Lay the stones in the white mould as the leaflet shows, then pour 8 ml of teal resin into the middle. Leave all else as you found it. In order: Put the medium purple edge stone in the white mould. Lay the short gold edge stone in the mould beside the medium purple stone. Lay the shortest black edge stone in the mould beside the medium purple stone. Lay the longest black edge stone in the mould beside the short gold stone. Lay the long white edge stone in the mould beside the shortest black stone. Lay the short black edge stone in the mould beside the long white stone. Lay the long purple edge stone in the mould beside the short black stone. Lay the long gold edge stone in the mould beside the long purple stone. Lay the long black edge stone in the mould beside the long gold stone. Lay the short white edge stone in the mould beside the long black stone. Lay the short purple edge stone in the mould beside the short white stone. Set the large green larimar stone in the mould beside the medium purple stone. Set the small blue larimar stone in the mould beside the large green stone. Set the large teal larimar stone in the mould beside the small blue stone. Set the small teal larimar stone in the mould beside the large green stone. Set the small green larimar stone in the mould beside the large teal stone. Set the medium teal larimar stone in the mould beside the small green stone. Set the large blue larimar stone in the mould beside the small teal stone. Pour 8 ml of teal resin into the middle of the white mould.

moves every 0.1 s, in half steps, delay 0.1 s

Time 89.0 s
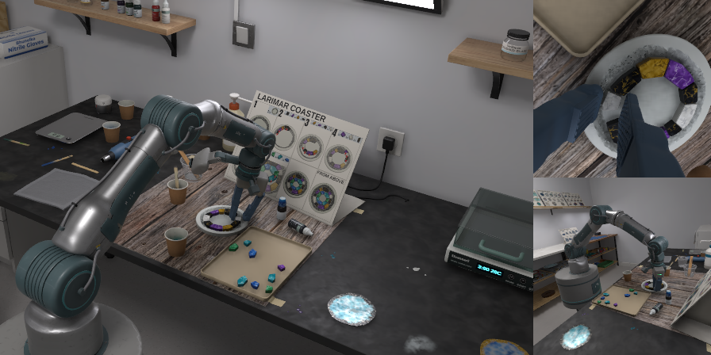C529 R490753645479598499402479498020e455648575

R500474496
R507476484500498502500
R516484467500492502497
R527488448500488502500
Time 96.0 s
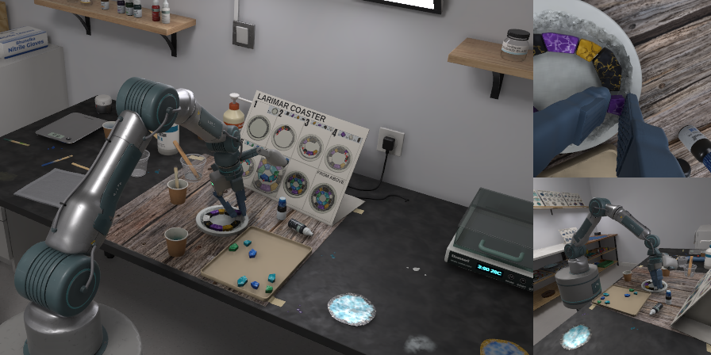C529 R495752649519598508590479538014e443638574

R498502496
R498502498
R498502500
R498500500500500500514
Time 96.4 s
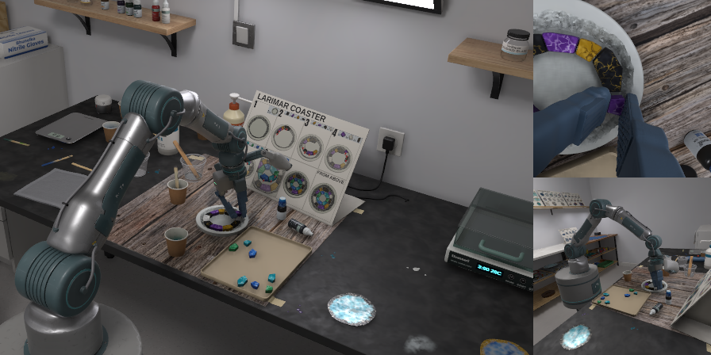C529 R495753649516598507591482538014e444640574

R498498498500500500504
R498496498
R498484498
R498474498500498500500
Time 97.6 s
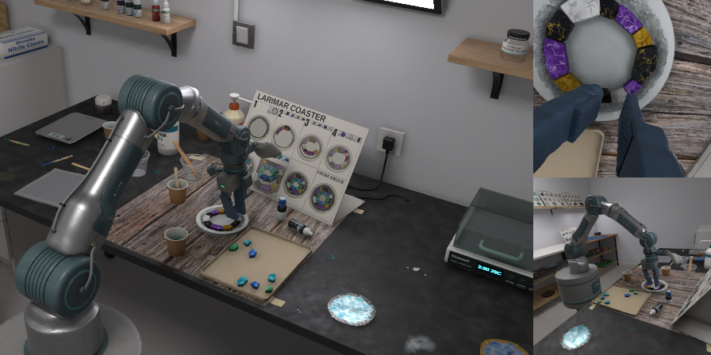C529 R494749644510599512550485585022e445634568

R494492472498414500500
R494492472498414500500
R492494472498414498500
R492496474498414496500
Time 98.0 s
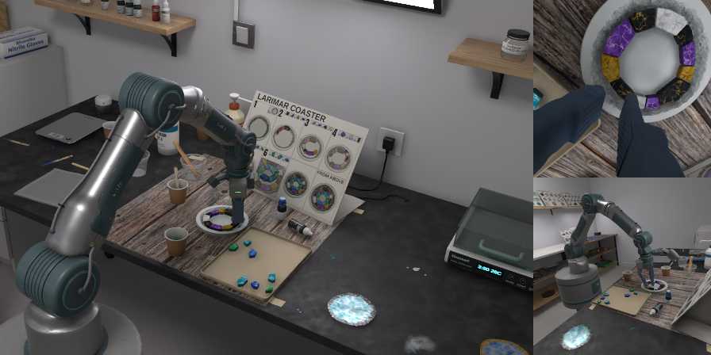C529 R493748638502599514488487598019e446631564

R492494472498414496500
R492494472498414498500
R492496472500414498500
R492498472500414496500
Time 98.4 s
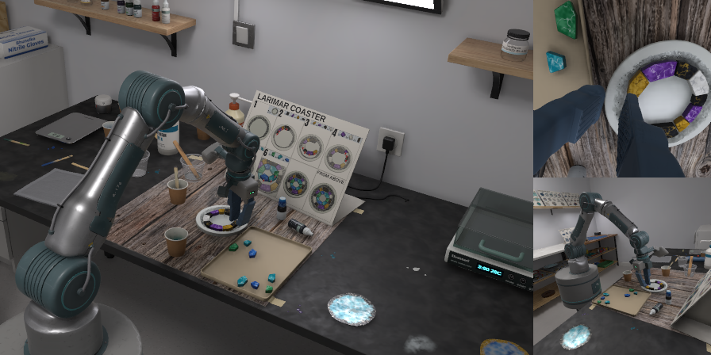C529 R492747632497599512430490570019e446630561

R492496472500414496500
R494496474502414498500
R494498472502414498500
R492498472502416498500
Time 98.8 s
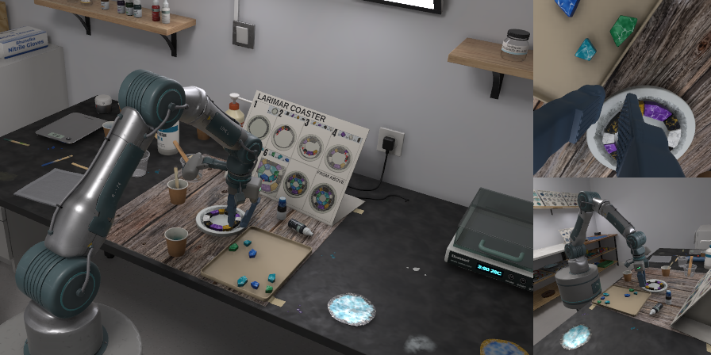C529 R491747627493599510401492512019e447628559

R492498472504416498500
R492498472504414500500
R492500472504414500500
R492500474504414500500
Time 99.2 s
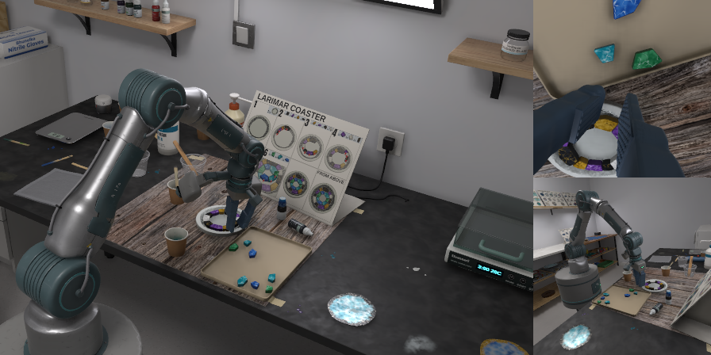C529 R489747621489599507414494450019e447627557

R492500474504414500500
R494500474504414500500
R494500472504414502500
R492500472502416502500
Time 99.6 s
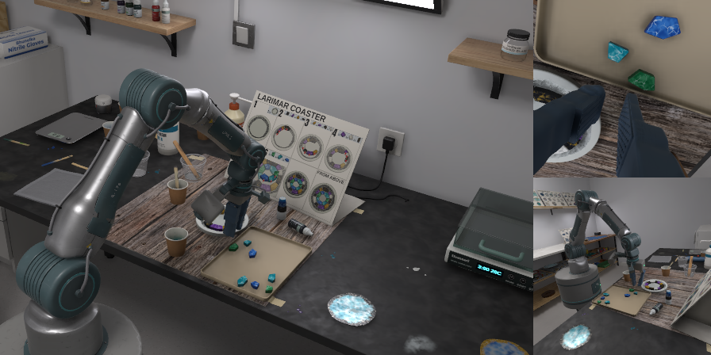C529 R488748616487599502463497407019e448627556

R492502476502426502500
R495502480502438502500
R495502484502452502500
R495502488500466500500
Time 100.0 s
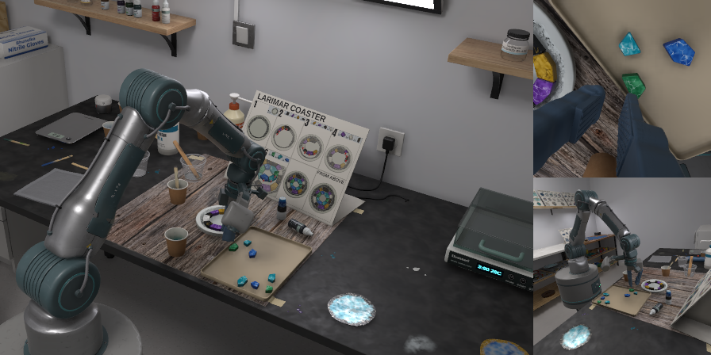C529 R487749611485599496519499402019e448627556

R497500492500480500500
R498500496500488500500
R498498496
hold
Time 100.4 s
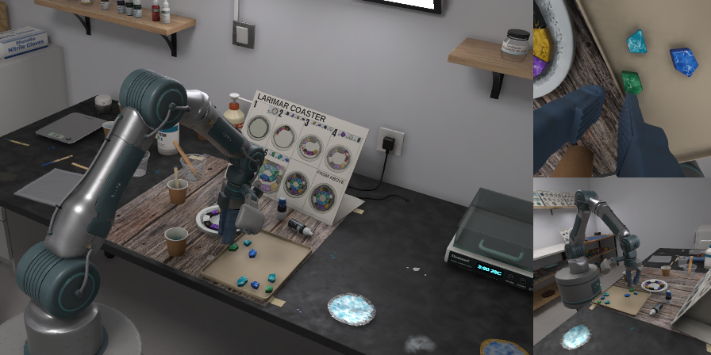C529 R487750609486599494537500407019e448627556

hold
hold
R502508502
R506516504502500500500
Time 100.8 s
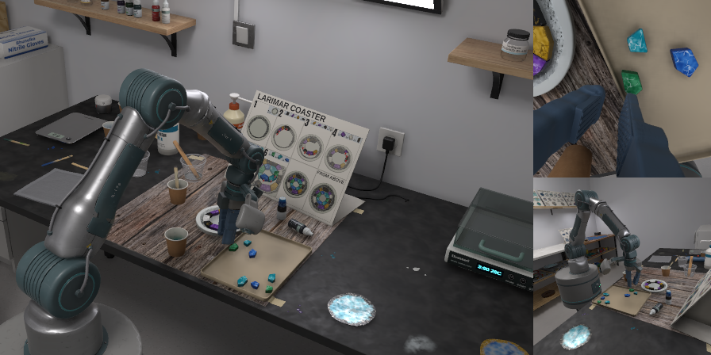C529 R487750609486599494537500407019e448627556

R504514502
R500508498
hold
hold
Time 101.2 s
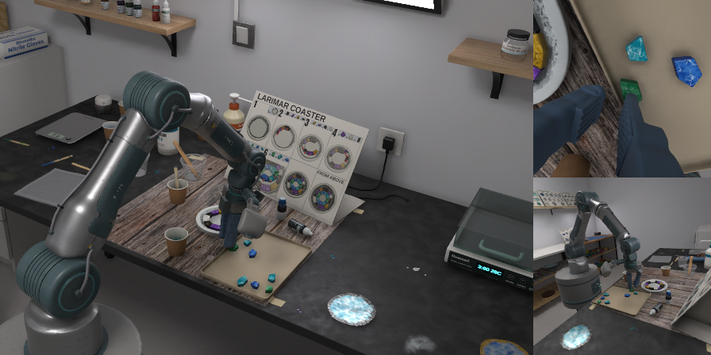C529 R488753610486599495537500407019e449628557

R500500494
R501500490
R503500484
R505500478
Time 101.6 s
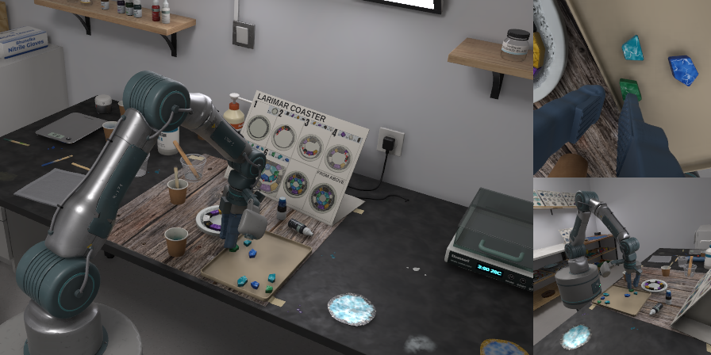C529 R488753608486599495537500407019e449628557

R504500476
R505500478
R505500478
R505500478
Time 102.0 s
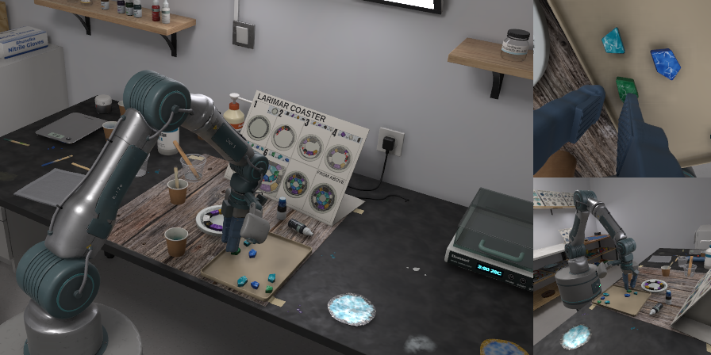C529 R490753604486599495537501407019e450627554

hold
R500500494
R498492498
R500486498
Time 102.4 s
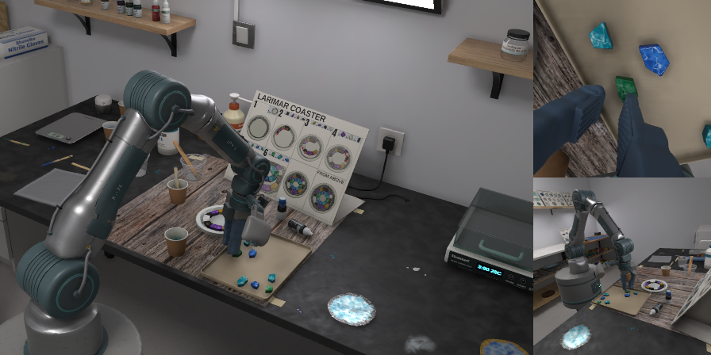C529 R491753602486599495537500407019e450626553

R502484498496490494500
R504490498489478489500
R506492498487464481500
R512494495484452475500
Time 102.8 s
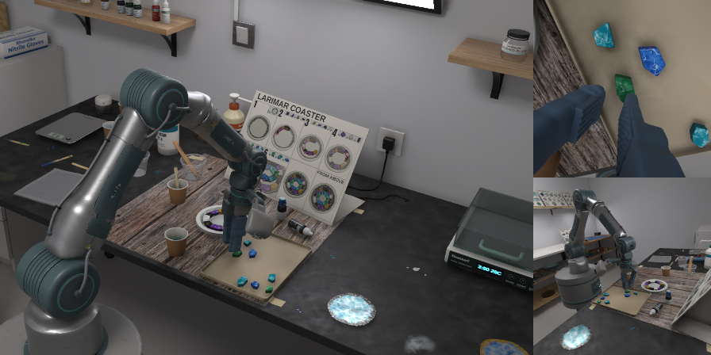C529 R492751602492599488547493412019e449626554

R512494493484446471500
R512498495488448471500
R510498497492458476500
R508498497495470482500
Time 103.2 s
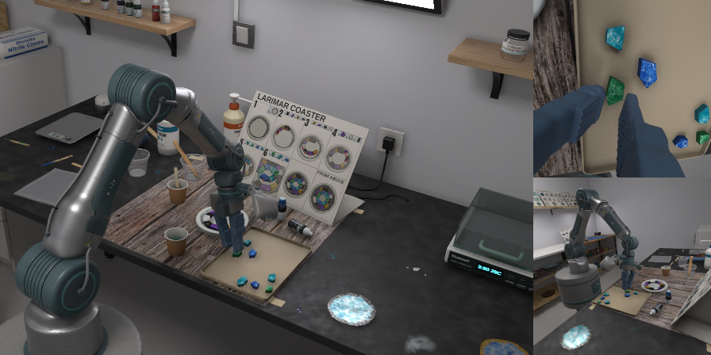C529 R495750601518596480573473437019e442624556

R504500498497482488500
R500500498500490494500
hold
R498498498500498498500
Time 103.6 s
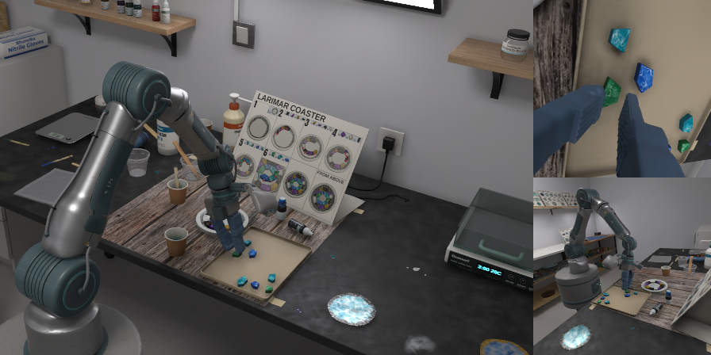C529 R496751600528594481578467448019e440623556

hold
hold
R500504500
R502510502
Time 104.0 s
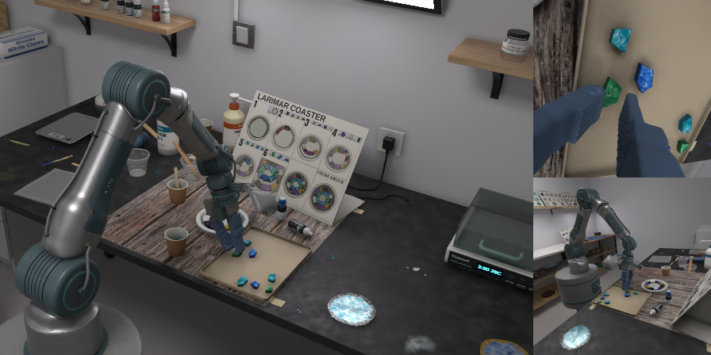C529 R496751600528594481578466448019e439623556

R502514502
R500514500
R498508498
R498502498
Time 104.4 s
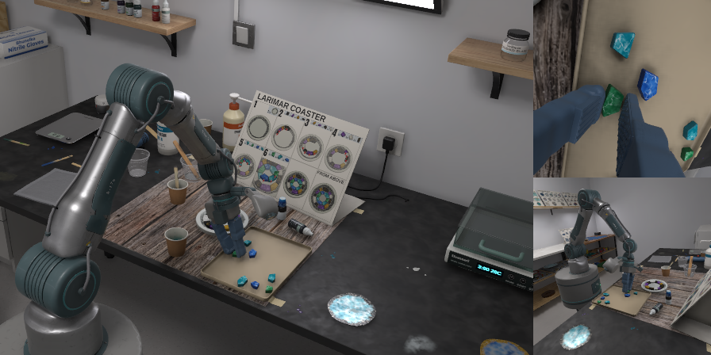C529 R496754601528594481578466448019e441625558

hold
hold
R498498500500500500495
hold
hold
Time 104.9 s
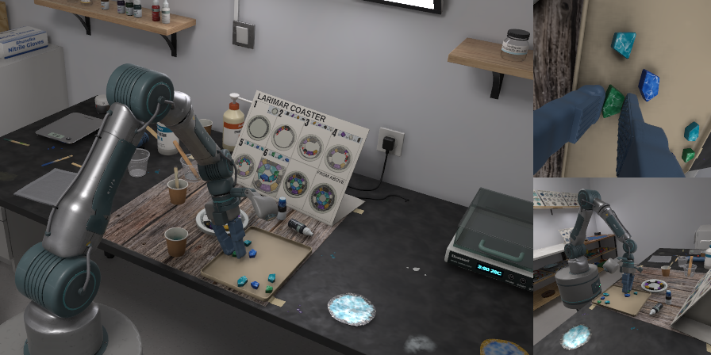C529 R496755601528594481578466448018e441625559

hold
R498490498
R498474498500500500497
R494468506502502502497
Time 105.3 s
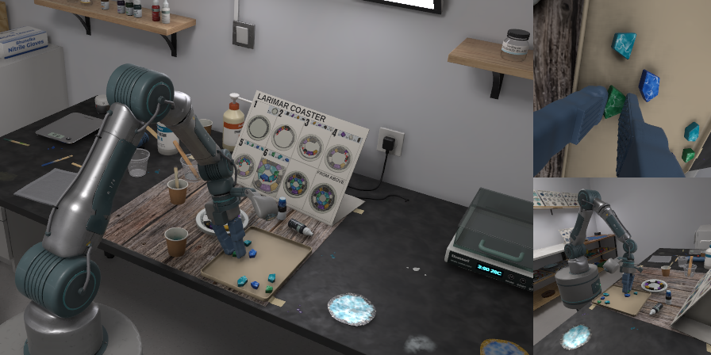C529 R496754601528594481578466448016e441625558

R489476521504504504500
R483486539507506508500
R476488558509510511500
R471490574511514515500
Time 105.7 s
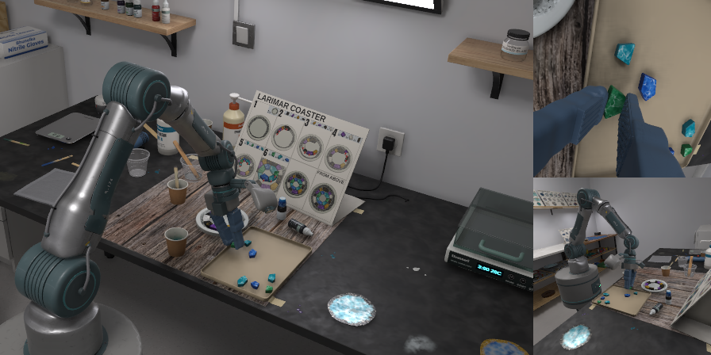C529 R494749606525595483578470445016e439624558

R464492587515516519500
R460496595517516521500
R460500597517516521500
R464506589517514519500
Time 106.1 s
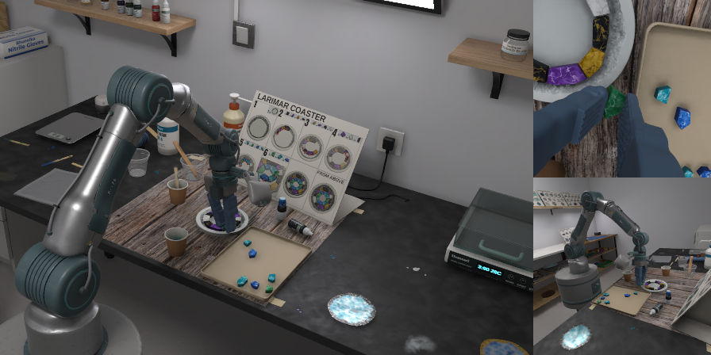C529 R487748624511599491574486434016e440629564

R467508578517512515500
R472506562515512511500
R479506545511508509500
R488506529508506505500
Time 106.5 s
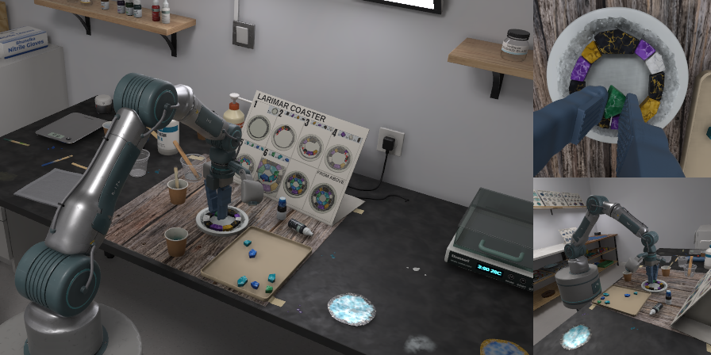C529 R480750642499600501568502426016e442634570

R493506516506504504500
R495502508
hold
hold
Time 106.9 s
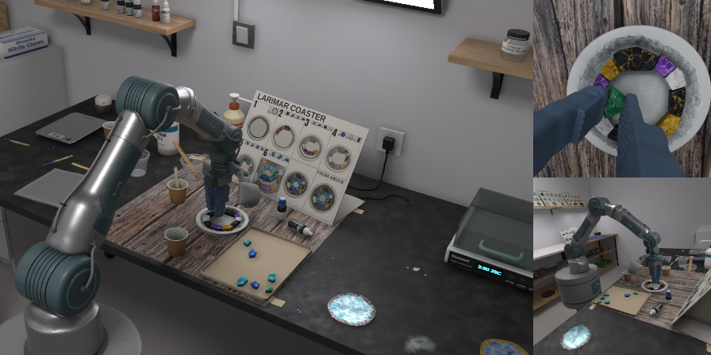C529 R479752646495600505565507425016e442636572

hold
R500500496
R500504494500502500500
R500506496
R500508498
